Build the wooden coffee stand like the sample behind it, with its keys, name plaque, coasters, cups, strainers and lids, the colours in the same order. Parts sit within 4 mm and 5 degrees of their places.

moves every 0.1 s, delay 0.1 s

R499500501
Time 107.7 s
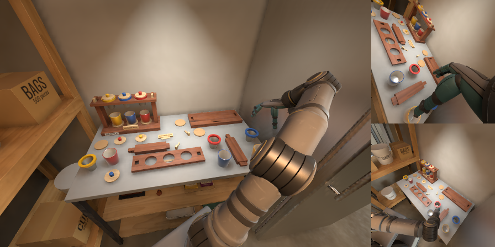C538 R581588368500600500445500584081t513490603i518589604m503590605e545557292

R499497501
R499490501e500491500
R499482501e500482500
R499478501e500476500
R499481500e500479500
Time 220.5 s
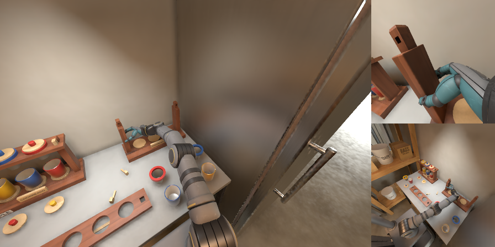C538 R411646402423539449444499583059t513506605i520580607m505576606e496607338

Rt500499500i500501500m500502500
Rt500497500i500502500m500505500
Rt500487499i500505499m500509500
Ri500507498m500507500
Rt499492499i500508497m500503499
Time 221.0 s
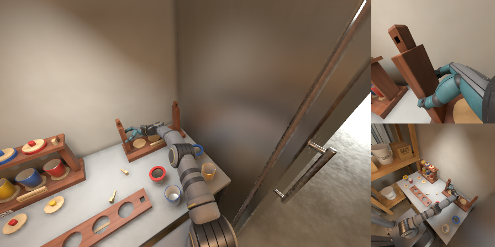C538 R411646402423539449444499583072t513499605i520583606m505583606e496607338

R501499501i500504499
R506497504t500501500
R512495508
R518491513
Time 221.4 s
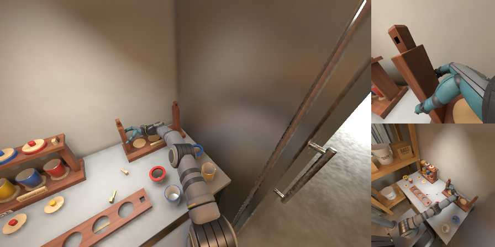C538 R412646403423539449444499583079t513494604i520588605m505584605e497608338

R522489514t500499500m500502500
R529489508501498500500t500496500m500504500
R535491497502494499500
R542495481504490496500
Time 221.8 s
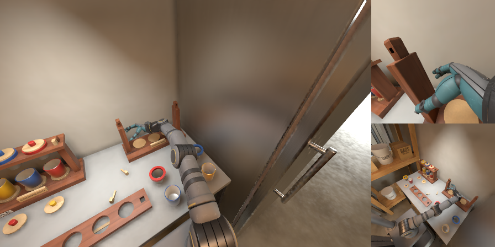C538 R420643406424539448444499583081t513492604i520589604m505586605e500607339

R545500466506485494500
R546503455507482493500
R546505448507481492500i500499500
R544505446507480491500
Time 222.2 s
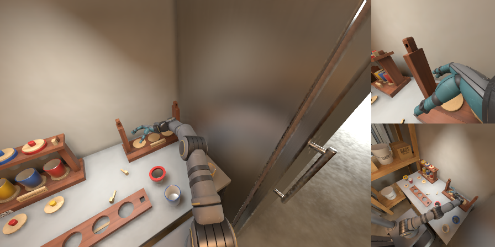C538 R434643396435547440432498573081t513491604i520589604m505588605e509592337

R543505444508480491500
R543505444508479492500
R542505444509479493500
R542505444509479494500
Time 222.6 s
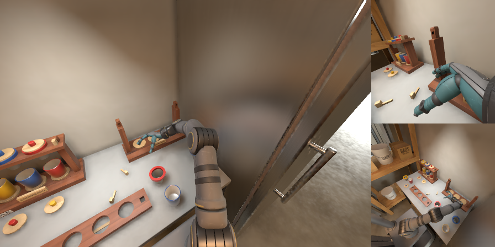C538 R448645378453558433418499557081t513491604i520588604m505588605e515580331

R542505443509479496500
R542504443509479496500
R541504442509478497500
R541504443509479497500
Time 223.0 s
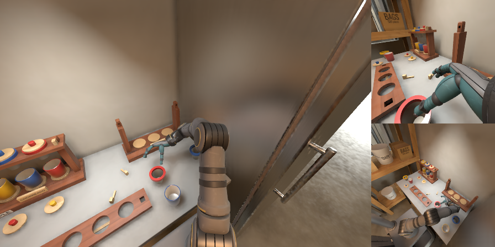C538 R462647359471567431407498537081t513491604i520588604m505588605e519570323

R541504443508479497500
R541504443508481497500
R540504444507483497500
R534505453505488497500
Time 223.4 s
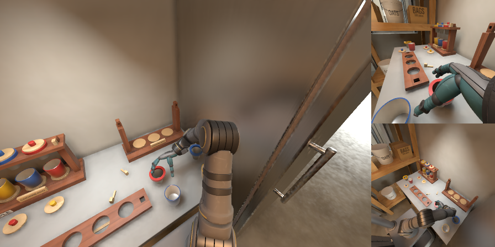C538 R476649341488574434401498516081t513491604i520588604m505588605e521561314

R526507463
R516506478
R508504489
hold
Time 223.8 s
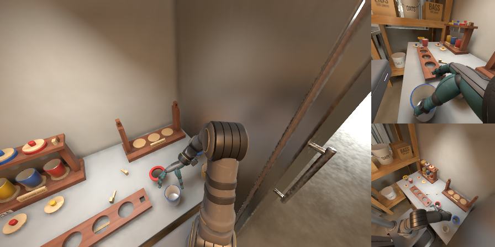C538 R484651329495577436400500508081t513491604i520588604m505588605e521558308

hold
hold
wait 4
R500501501
hold
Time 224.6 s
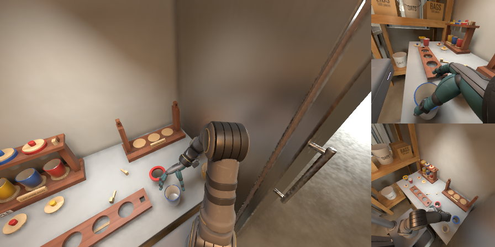C538 R485651329495576436400500507081t513491604i520588604m505588605e521558308

hold
R500500501
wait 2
R500508500
R500517500500499500500
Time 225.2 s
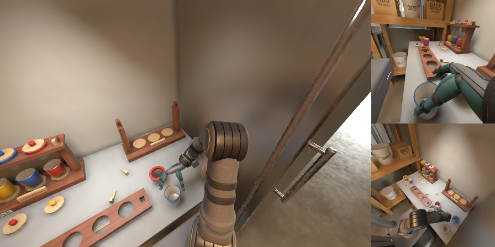C538 R485652329495576436400500507081t513491604i520588604m505588605e522559309

R500522499
R500521499
R500517499
R500513500
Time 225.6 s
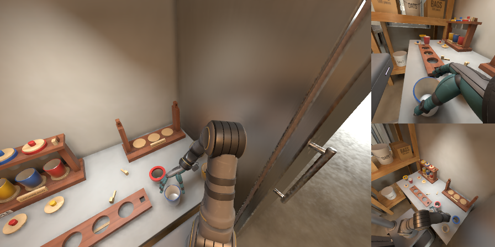C538 R485658328496576436400500507081t513491604i520588604m505588605e522562314

R500509501
R500506501
hold
hold
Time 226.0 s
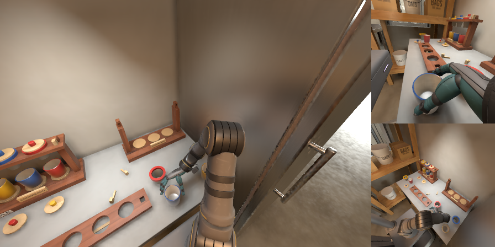C538 R485661329496576436400500507081t513491604i520588604m505588605e523563315

hold
Rt500506501i500495501m500497500
Rt500511501i500489501m500491500
Rt500514501i500486501m500487501
Rt500512500i500488500m500487500
